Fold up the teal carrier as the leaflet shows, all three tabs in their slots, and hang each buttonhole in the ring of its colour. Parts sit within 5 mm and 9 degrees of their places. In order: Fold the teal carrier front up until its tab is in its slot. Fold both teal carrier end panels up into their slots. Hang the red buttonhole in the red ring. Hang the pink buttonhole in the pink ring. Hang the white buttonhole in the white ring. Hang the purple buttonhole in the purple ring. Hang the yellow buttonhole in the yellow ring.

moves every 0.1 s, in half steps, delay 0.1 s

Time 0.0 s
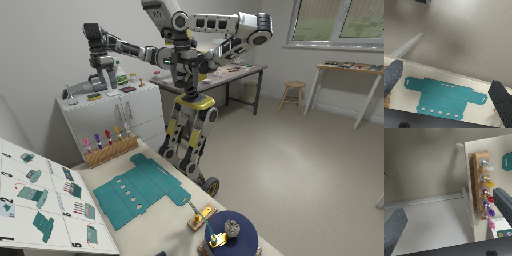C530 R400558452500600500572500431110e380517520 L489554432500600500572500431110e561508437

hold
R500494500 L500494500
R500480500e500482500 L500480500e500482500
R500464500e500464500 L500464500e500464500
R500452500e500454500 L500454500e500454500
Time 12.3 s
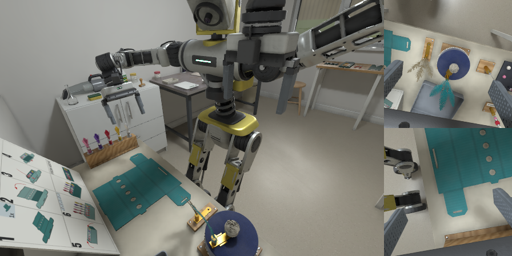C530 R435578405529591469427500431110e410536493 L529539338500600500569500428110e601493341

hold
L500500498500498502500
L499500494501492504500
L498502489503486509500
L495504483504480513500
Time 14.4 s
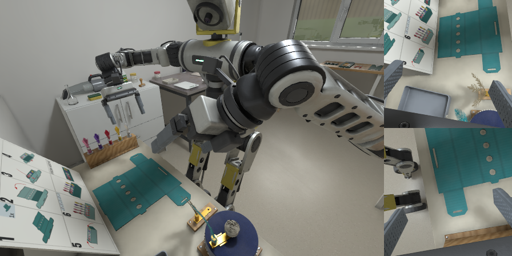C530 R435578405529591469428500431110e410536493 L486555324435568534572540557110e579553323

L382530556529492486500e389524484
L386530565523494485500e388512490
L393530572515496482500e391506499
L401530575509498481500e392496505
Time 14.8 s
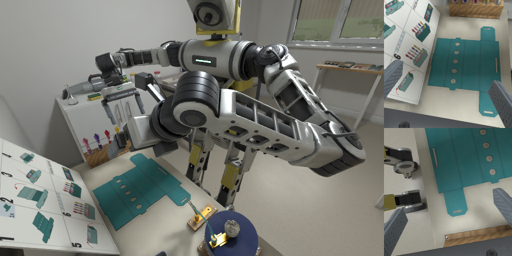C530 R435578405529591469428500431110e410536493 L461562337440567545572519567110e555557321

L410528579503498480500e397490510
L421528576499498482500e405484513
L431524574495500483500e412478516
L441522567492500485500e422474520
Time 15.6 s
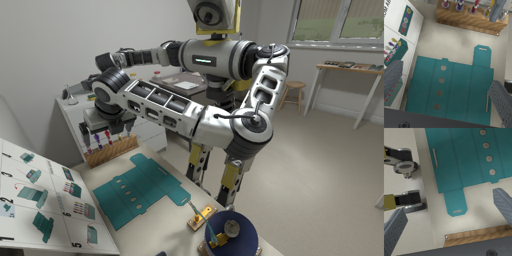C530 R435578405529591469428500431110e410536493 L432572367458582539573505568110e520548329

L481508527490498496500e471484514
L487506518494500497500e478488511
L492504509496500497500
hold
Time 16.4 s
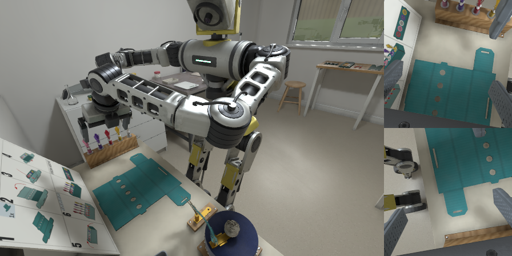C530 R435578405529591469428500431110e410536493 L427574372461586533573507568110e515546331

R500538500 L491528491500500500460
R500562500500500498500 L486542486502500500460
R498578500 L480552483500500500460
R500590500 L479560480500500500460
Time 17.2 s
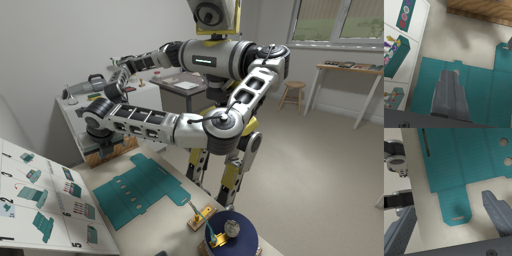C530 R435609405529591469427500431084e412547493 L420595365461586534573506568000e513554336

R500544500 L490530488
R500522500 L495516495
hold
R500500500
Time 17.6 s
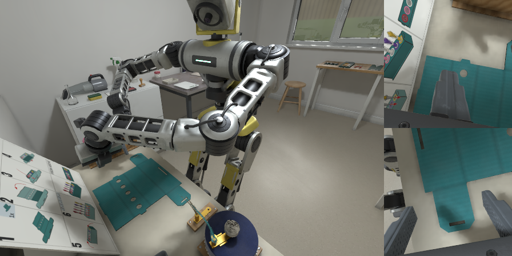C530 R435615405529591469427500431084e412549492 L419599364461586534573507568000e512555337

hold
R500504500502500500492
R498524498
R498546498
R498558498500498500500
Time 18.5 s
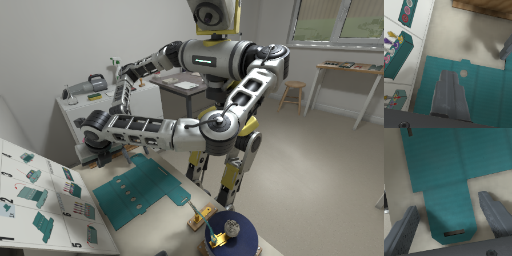C530 R435629405529591470428501431076e413555489 L419599364461586534573507568000e512555337

hold
R500506500500500500500
R500504500500500500475
hold
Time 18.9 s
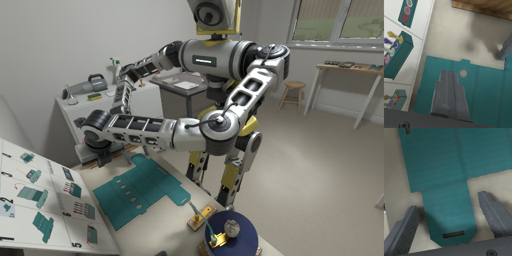C530 R435629405529591470428500431075e413555489 L419599364461586534573507568000e512555337

hold
hold
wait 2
R508502501
R518498501
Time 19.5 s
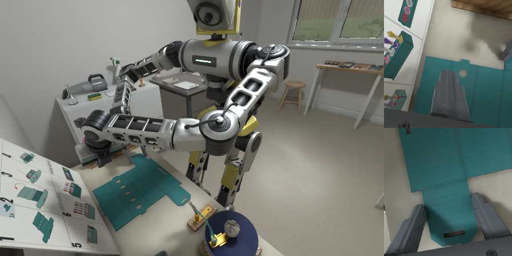C530 R435629405529591470428500431059e413555489 L419599364461586534573507568000e512555337

R524498502
R522498502
R516500501
R510500500500500498513
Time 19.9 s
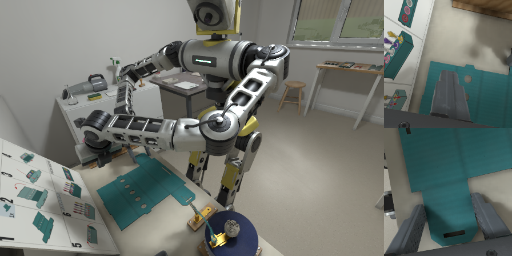C530 R439629405529591470428500431059e413555489 L419599364461586534573507568000e512555337

R504500501497500495500
R500500500495500495500 L498502498
R498500502493500495500 L493508493500500502500
R498502500493500495478 L488514488497498504500
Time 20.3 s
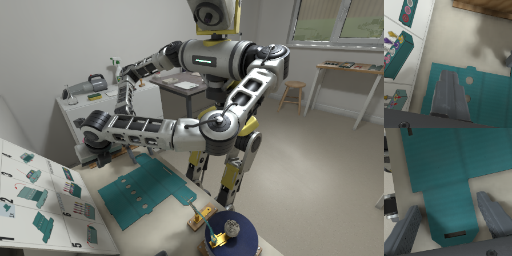C530 R440629405532589467428500431072e414555491 L418600363460585534573507568000e512555338

L483520481497498504500
L479524478497500504500
R500498500498500502500 L476526474495500505500
R500496500493500505500 L476530474495498505500
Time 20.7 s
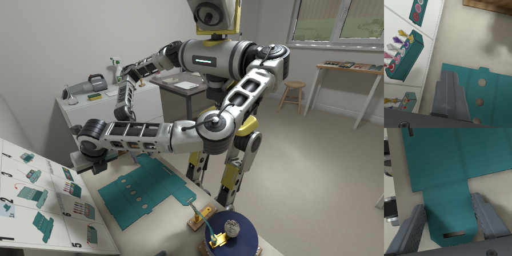C530 R440629405533588465428499431059e414555492 L414605358457585531572511569000e509556340

R502494500488500510500 L481534481495498503500
R502492502486500514500e501486516 L490536488
R502492502485500516500e503488521 L495534493
R500490500485500516500 L497532495
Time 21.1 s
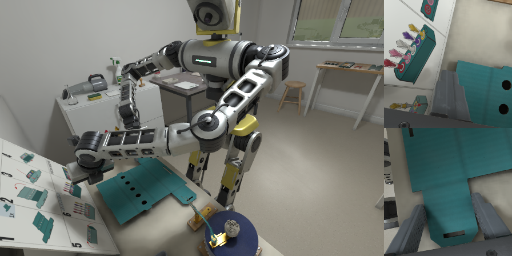C530 R440627405524587457429486432059e415553495 L411612355456585529571513569000e507558344

R502492500488500512500 L496528499500500502500
R502494500491500509500 L498524500
hold
L500504500
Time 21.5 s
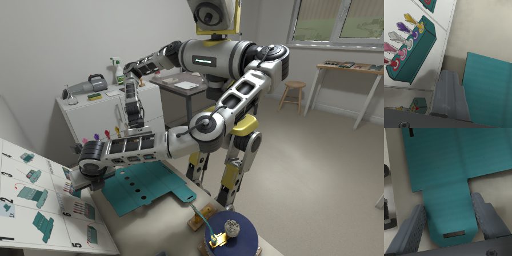C530 R440626406519585451430477433059e416553498 L411617355455585529571514569000e506560346

hold
hold
L505502505
L511502510
R498506500509500491500 L511502510
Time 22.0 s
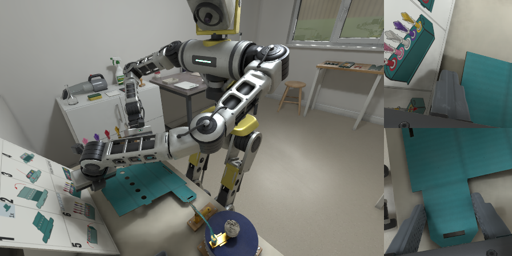C530 R440626406519585451430477433059e416553498 L412617356455585529571514569000e508561345

R496512499519500481500 L507500507
R496514497522500477500 L505502505
R497512495520500479500 L505502505
R498506498512502488500
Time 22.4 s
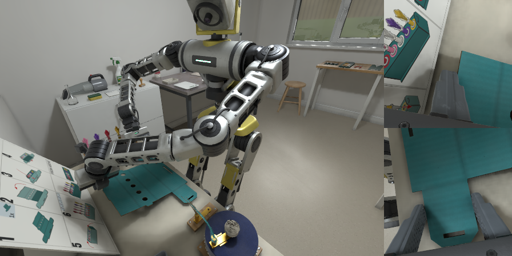C530 R440629405532587464429497430059e414554492 L413617357455585529571514569000e509561344

R498504498 L501500504500500500540
L501500504500500498540
R496502497500502500500 L503502507502502498540
L505508519503504496540
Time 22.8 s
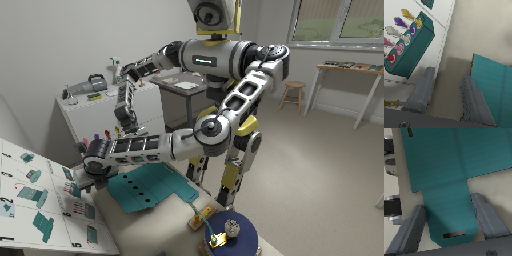C530 R441629406534588467429501430059e414554491 L412616355454584527570516570042e509561343

R491502491 L505508519503502496540
L508516526503504496540
L503512517502504498531
L501510506500502498500
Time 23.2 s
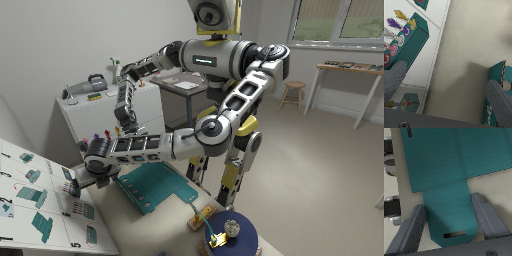C530 R440629406534588466428501430059e414554491 L413616357454584529571515569109e509561343

L502504502
L500482502503500496500
L501454504505500493500
L519434521507500493500
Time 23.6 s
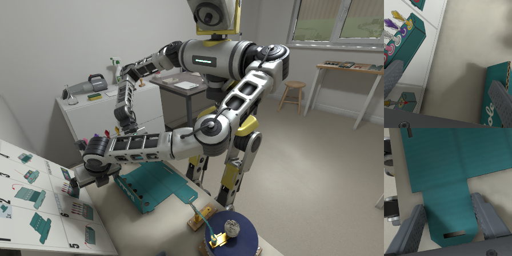C530 R440629405534588465428500431059e414554491 L413612358457585530571511569110e509559342

L540432541507500493500
L554442553507500493500
L559454560507502493500
L563468563507502493500
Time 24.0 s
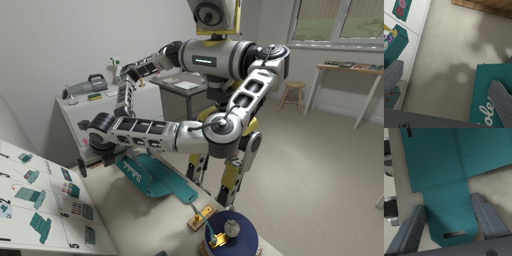C530 R440629405534588465428500430059e414554491 L423599368461585534571505570109e516556335

L561480562507500495500
L561494560505500495500
L561506560
L560520558503502494500
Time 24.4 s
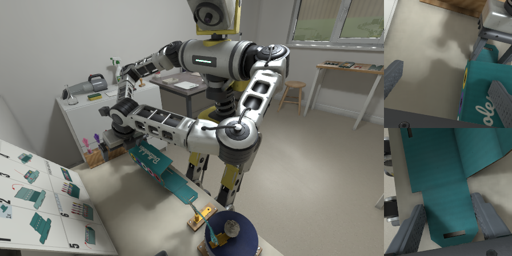C530 R440629405534588466428500430059e414554491 L437596381463585537571500570110e522558331

L554530553507502493500
L540546539510502489500
L527558523510502487500
L513568508508502491500
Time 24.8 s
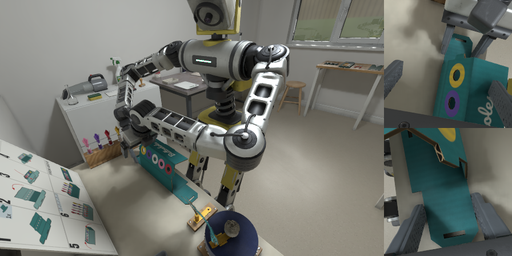C530 R440629405534588466428501430059e414554491 L446604390469585543571490570110e526563332

L506574501
L504574501
L504568503
L507556505
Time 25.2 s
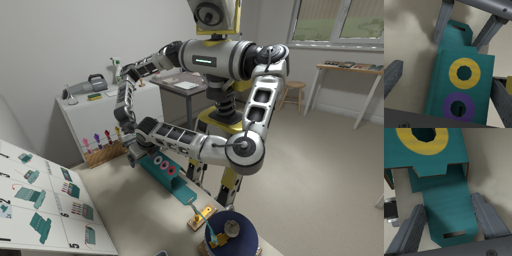C530 R440629405534587465428500431059e414554491 L448617392471584545571487569110e528570335

L509546508496500501500
L505528505
hold
hold
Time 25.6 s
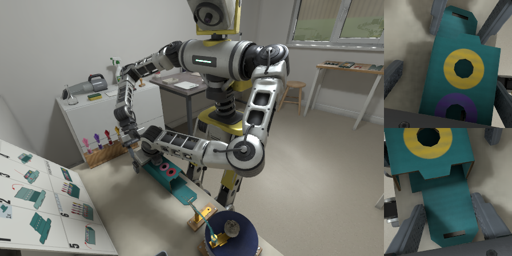C530 R440629405534587465428500431059e414554491 L449624393471585544571488569110e529572336

L498500498500500502460
L498500498500500502460
L498502498498500500464
L498502500498500500500
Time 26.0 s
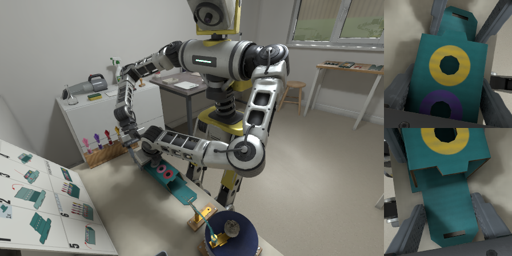C530 R440629405534587465428500431059e414554491 L449623393471585544571488569066e529572336

L502504502498500502500
L507508507491500509500
L512514512483500516500
L512518512485500516500
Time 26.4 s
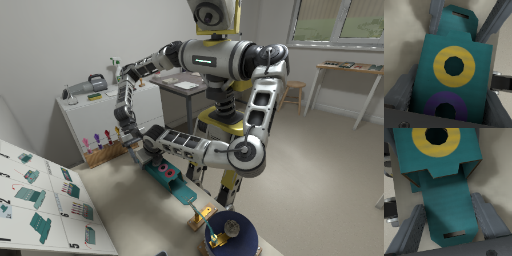C530 R440629405534587465428500431059e414554491 L450625394466586539572497570066e531573336

L505522507492500509500
L500518500497500504500
L495514495
L489514490
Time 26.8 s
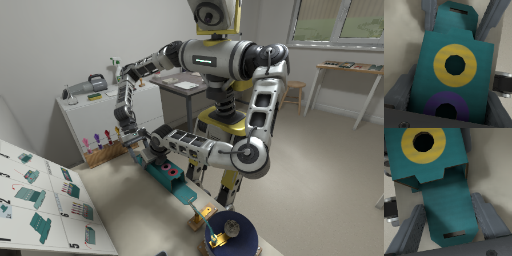C530 R440629405534588465428500431059e414554491 L451626394462585536572503570066e532574336

L486514488
L488514488
L491510492500500502512
L493508495
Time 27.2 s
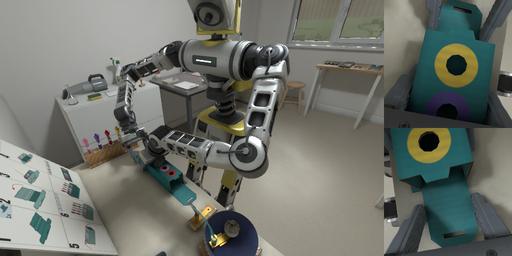C530 R439629405533588465427500432059e414554491 L450627393463586535572502570073e531574336

L498502498502500500500
L503486505
L505468507506500499500
L503472505
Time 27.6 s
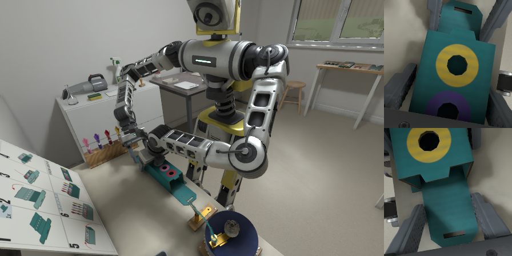C530 R440629405533588465428500431059e414554491 L450624394464586536571501570078e531573335

hold
L500498502
hold
R500500502502500500500 L503500496498502500500
R490498511507500507500 L520502479495500495500
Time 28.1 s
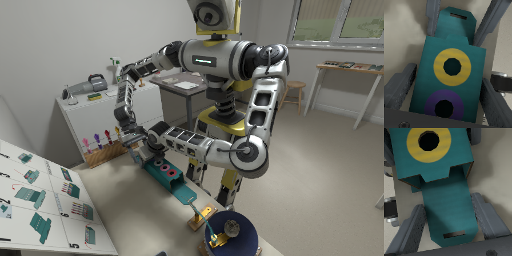C530 R440629405533588466428500431059e414554491 L451623394464586537572500570078e531572335

R479494519514500514500 L541502458490500488500
R476492523518500517500 L561504437482500483500
R478494521518500517500 L575506423479500480500
R488498514512500512500 L582506418477498478500
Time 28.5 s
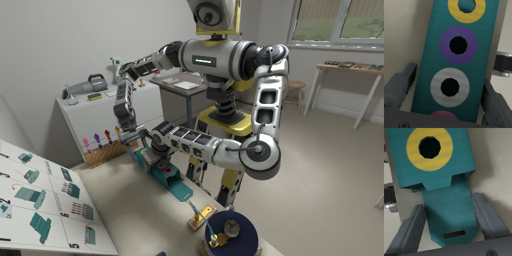C530 R435628410523594476428500431059e413552491 L463623381474593526572500570078e538567329

R495498505509500508517 L582504416477498476500
R491500505516498515500 L580504416477500476500
R482502509523498522500 L577508421477500476500
R477506515524498524500 L562522439481500479500
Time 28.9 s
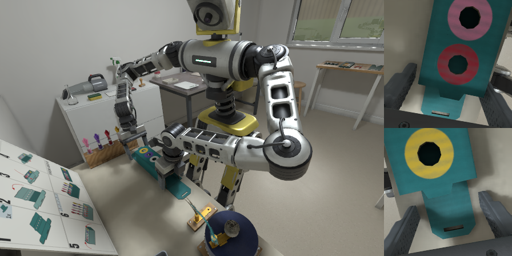C530 R433627411513598487428500430076e412552486 L480625363490599510571500570078e548561323

R477508519523500524500 L541532458484500483500
R484512514516500515500 L520530479489500490500
R493512505e498498488 L507518493
R500510502 L500510500
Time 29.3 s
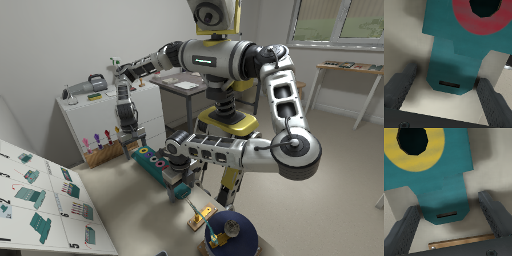C530 R429630414502600499429501430076e411553481 L485630358497600502571500570078e549561323

R502506500
L500508500500500500497
R502504500500500500500
hold
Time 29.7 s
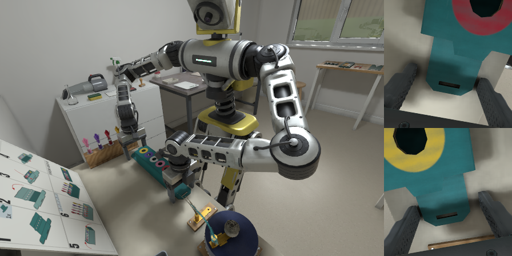C530 R430630414501600499429500430076e411553481 L485630358498600502571500570077e549561323

R500504500500500498474 L500508500500500500473
hold
R502504500
hold
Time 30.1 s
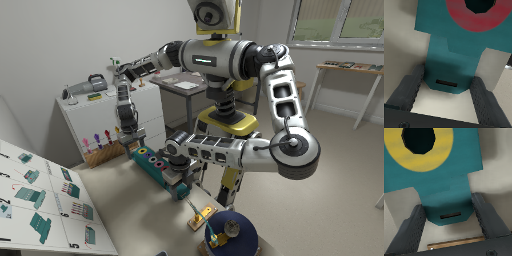C530 R429630414501600499429500430059e411553481 L485630358498600502571500571059e549561323

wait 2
R504496501511500510500 L500498500489502490500
R504488501521500520500 L500488502479502478500
R502484498526500524500 L498482502474500474500
R503484496526498524500 L495482503476500476500
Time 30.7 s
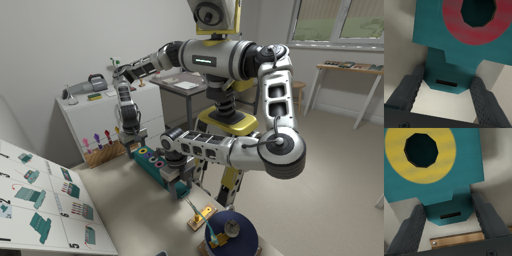C530 R430628414489599511428500430059e410554473 L485628358511599489571500570059e539561325

R503484496524498524500 L495484503476500476500
R503486496523500522500 L493484505477500476500e429488523
R503490496518500517500 L495488505482500483500e447482516
R500496498509500509513 L498494502491500492513e473484506
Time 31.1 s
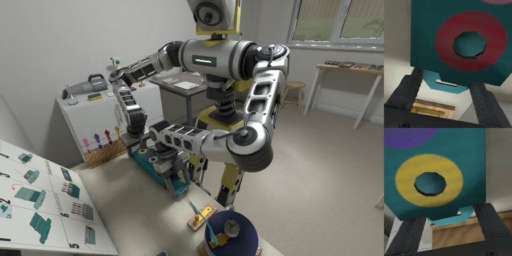C530 R430625414473592528428500430059e412555460 L485625358527592473571500571059e526559330

R490504513498500498500 L510506489502500502500
R475512528493500491500 L522516477509502509500
R466516535490500488500 L529520472510502512500
R469516531489500490500 L528520474511500510500
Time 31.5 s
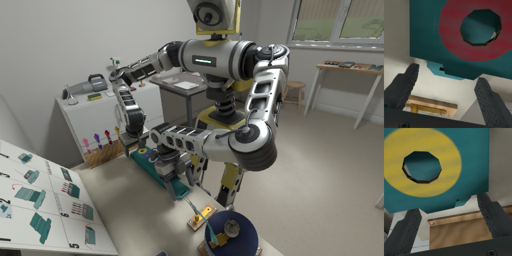C530 R426627418477594524428501430072e410554468 L488627354523595476571500570072e532557326

R476512523493500495500 L519514481
R486506512 L512508490
R495504505
hold
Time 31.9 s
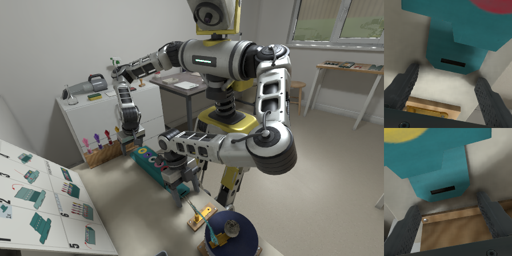C530 R422629422479596521429500430072e410552474 L492629352521596479571500570072e538557324

R500500500
R500500500500500500460 L498500498500500502460
R500500500500500500460 L500500498500500502460
R500500500500500500475 L500500500500500500460
